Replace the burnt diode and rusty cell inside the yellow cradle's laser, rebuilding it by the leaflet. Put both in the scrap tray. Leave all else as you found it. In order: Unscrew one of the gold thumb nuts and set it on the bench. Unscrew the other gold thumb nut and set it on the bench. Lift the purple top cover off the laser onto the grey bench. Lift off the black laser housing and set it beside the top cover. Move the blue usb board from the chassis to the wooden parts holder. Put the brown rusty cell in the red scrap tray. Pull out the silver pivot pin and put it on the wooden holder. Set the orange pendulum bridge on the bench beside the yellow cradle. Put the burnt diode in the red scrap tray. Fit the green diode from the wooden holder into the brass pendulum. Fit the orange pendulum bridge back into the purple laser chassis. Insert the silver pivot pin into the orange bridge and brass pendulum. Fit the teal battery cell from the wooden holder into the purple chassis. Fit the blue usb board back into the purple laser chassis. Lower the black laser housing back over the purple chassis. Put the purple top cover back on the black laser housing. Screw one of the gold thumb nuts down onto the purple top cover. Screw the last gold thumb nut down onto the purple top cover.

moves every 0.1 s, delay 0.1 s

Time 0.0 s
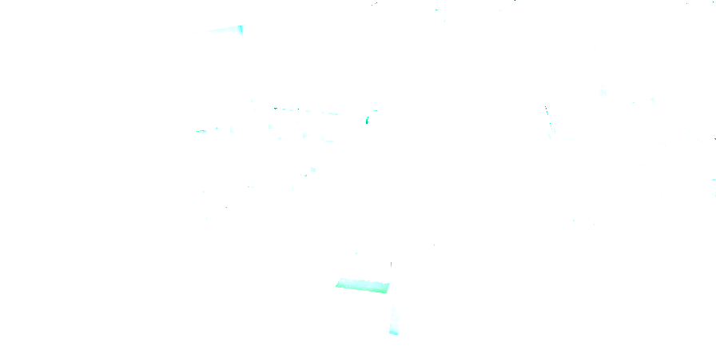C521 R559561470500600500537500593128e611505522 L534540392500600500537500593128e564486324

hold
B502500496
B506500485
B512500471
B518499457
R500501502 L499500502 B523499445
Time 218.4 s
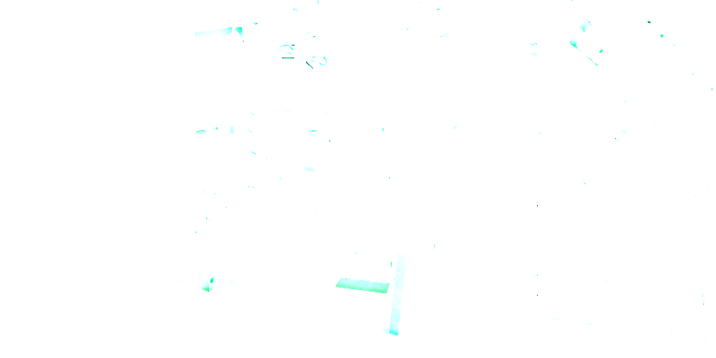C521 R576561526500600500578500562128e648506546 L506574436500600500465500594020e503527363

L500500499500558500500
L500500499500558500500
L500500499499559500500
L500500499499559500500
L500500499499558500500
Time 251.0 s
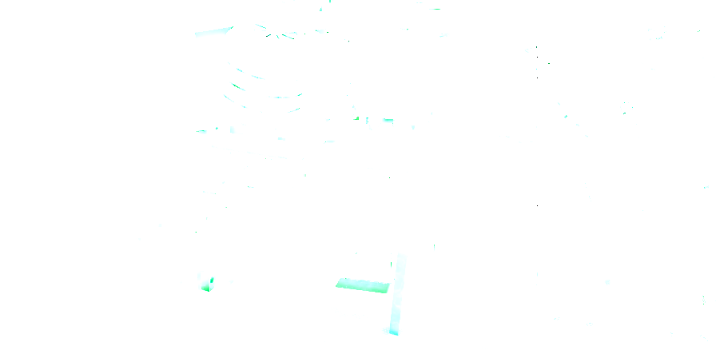C521 R576561526500600500578500562128e648505545 L512574449500600500575500433028e497524377

L500500500499442500500
L500500500500442500500
L500501500500441500500
L500500500500441500500
L500500500500442500500e501496500
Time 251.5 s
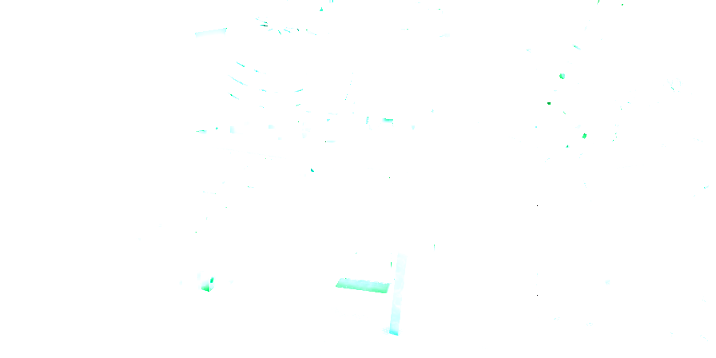C521 R576561526500600500578500563128e648505545 L512574449500600500592500538028e497523377

L500500500500442500500
L500499500500442500500
L500500500500442500500
L500500500500442500500
L500500500500442500500e501496499
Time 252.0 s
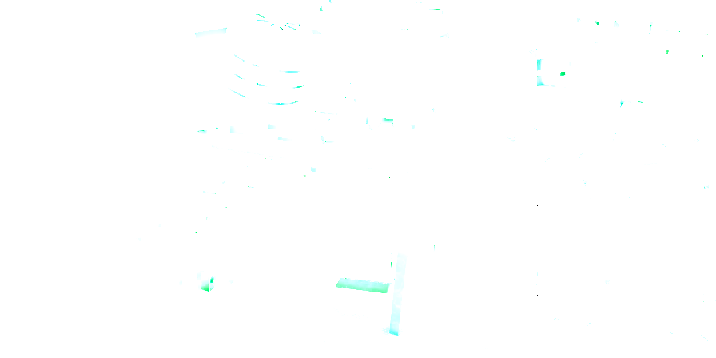C521 R576561526500600500578500562128e648505545 L512574449500600499506501600028e498522377

L500500500500441500500
L500500500500445501484
L500500500500466500500
L500500500500488500500
hold
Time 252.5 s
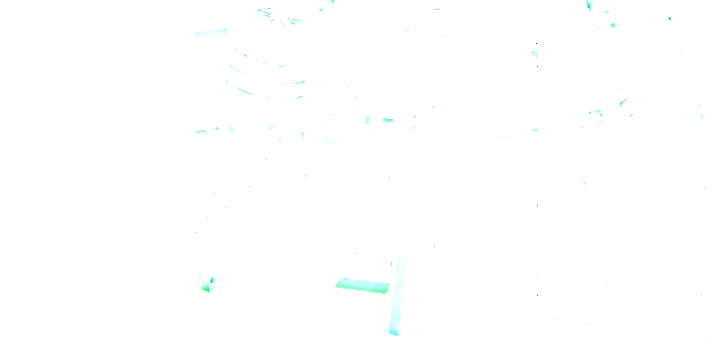C521 R576561526500600500578500562128e648505545 L512574449500600499422501562021e498521377

hold
hold
hold
L500500500500525500500
L500500500500550500500
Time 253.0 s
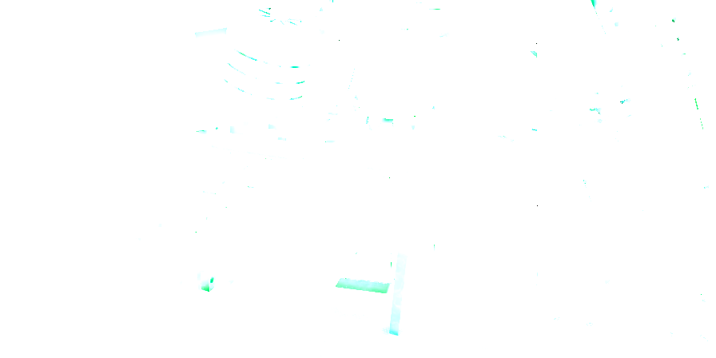C521 R576561526500600500578500562128e648505545 L512574449500600499424500565020e498521377

L500500500500558500500e500500499
L500500500500558499500
L500500500500558499500
L500500500500559500500
L500500500500559500500e500500500
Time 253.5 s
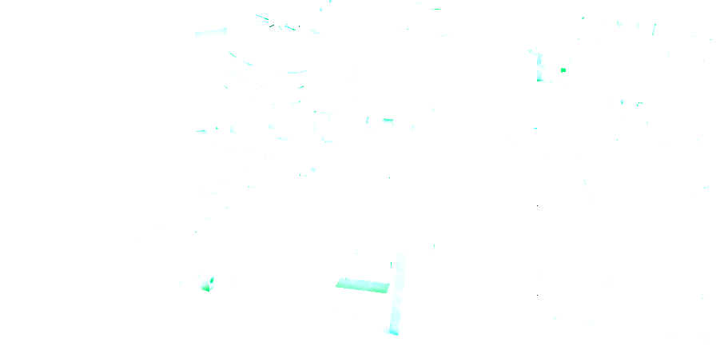C521 R576561526500600500578500562128e648505545 L512574449500600500524500597020e498522377

L500500500500558500500
L500500500500558500500
L500500500500559500500
L500500500500559500500e500500501
L500500500500558500500
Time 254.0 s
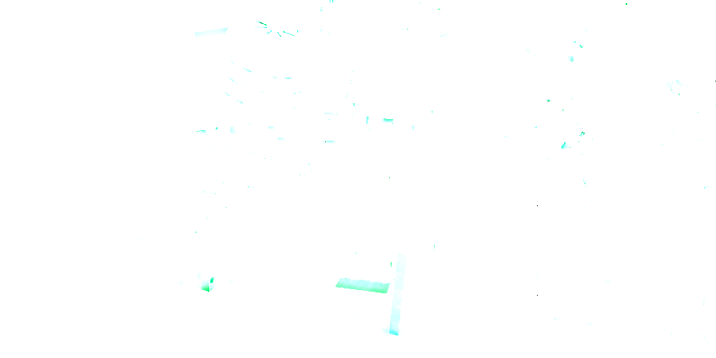C521 R576561526500600500578500562128e648505545 L512574449500600500598500521020e497523377

L500500500500558500500
L500500500500559500500
L500500500500559500500e500500501
L500500500500558500500
L500500500500558500500
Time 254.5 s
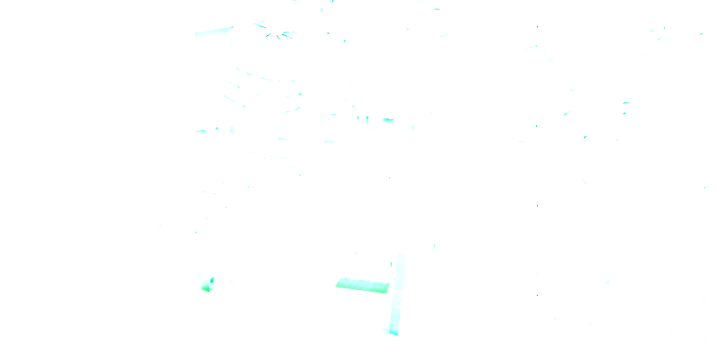C521 R576561526500600500578500562128e648505545 L512574449500600500561500421020e497524377

L500500500500558500500
L500500500500559500500e500500501
L500500500500559500500
L500500500500558500500
L500500500500558500500
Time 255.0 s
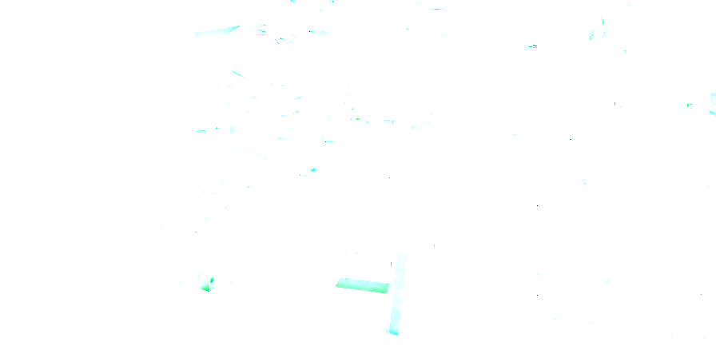C521 R576561526500600500578500562128e648505545 L512574449500600500456500410020e497525378

L500500500500559500500e500500501
L500500500500555500510
L500500500500533500508
L500500500500511500500
hold
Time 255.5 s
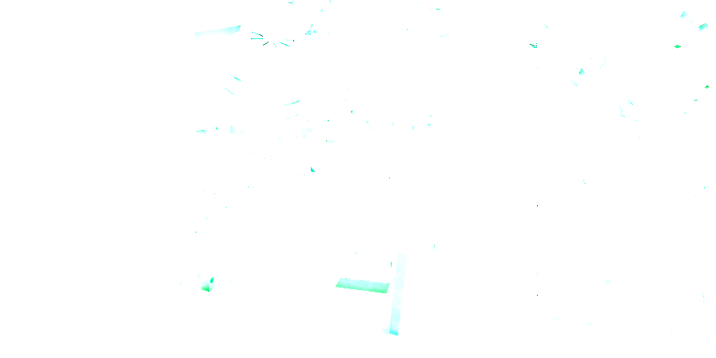C521 R576561526500600500578500562128e648505545 L512574449500600500403500475029e497526378

L500500500500496500500
L500500500500475500500
L500500500500453500500
L500500500500443500500e501495500
L500500500500442500500
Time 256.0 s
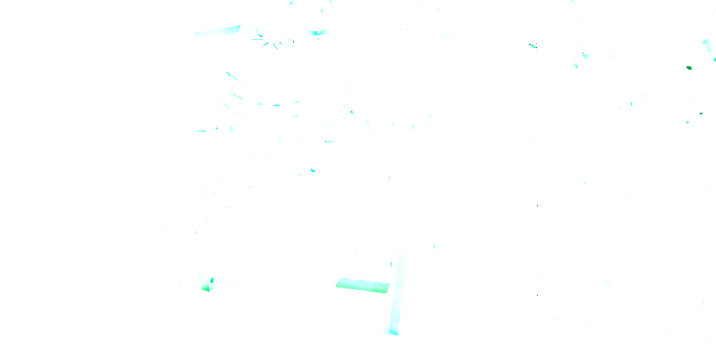C521 R576561526500600500578500562128e648505545 L512574449500600500426500433028e497526378

L500500500500442500500
L500500500500441500500
L500500500500441500500
L500500500500442500500e501496500
L500500500500442500500
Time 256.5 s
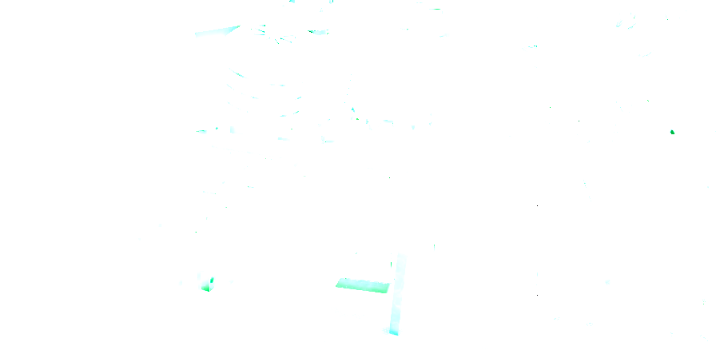C521 R576561526500600500578500562128e648505545 L512574449500600500528500404028e497525378

L500499500500442500500
L500500500499442500500
L500500500499442500500
L500500500500442500500e501496499
L500500500500441500500
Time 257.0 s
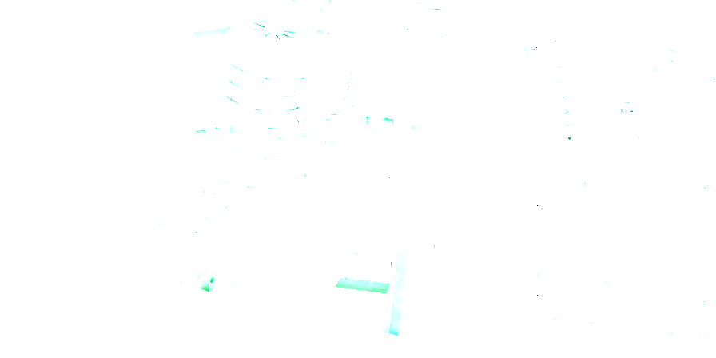C521 R576561526500600500578500562128e648505545 L512574449500600499598500483028e497524378

L500500500500441500500
L500500500500442500500
L500500500500442501500
L500500500500442500500e501496499
L500500500500442500500
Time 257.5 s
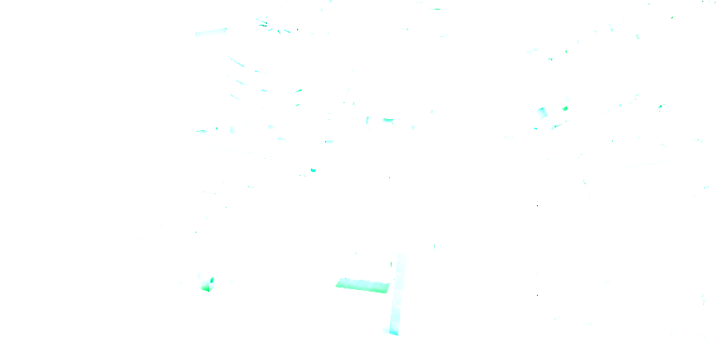C521 R576561526500600500578500562128e648505545 L512574449500600500558501581028e497523377

L500500500500441500500
L500500500500441500500
L500500500500442500500e501496499
L500500500500442500500
L500500500500446501484
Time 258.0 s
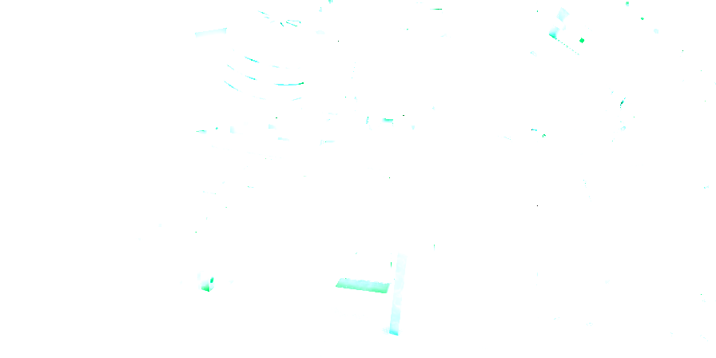C521 R576561526500600500578500562128e648505545 L512574449500600499452501588028e498521377

L500500500500466501500
L500500500500488500500
hold
hold
hold
hold
